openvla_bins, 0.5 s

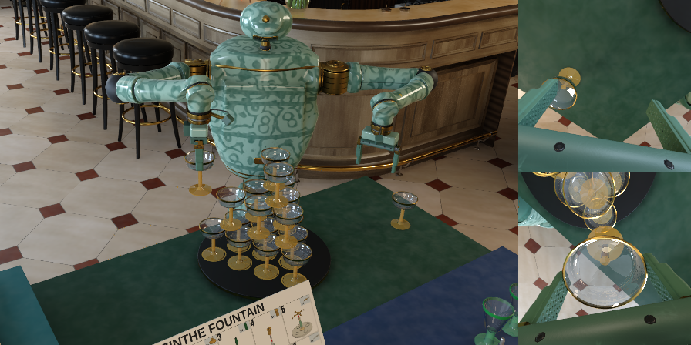R -173 -41 1698, -4 88 48, 6 48 -88, 89. L 387 -27 1920, -2 87 50, -88 -25 40, 110. Base. Camera 1136, 3 -88 -47

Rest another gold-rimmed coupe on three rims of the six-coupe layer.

195 108 126 127 128 129 195 201 158 175 127 127 129 254 128 128 128
